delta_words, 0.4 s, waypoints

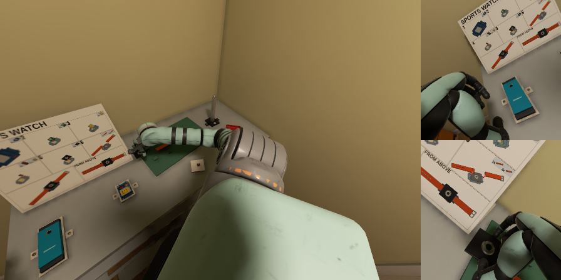R -307 561 411, -15 98 -15, -68 1 73, 27, tips 13 13 91, 13 66 92, 5 38 53. L -465 467 -41, 15 97 19, 77 0 -63, 22, tips 13 -15 91, 13 -63 92, 5 -37 62. Base. Head -67 46. Camera 1440, 4 74 68, 100 -6 0

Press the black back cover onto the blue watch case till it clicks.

R left 12 near 46 ccw 27 close 15t500507499i501493498m500500500 L right 0 open 1t500501500i500500500m500500500 B500500499 E501500
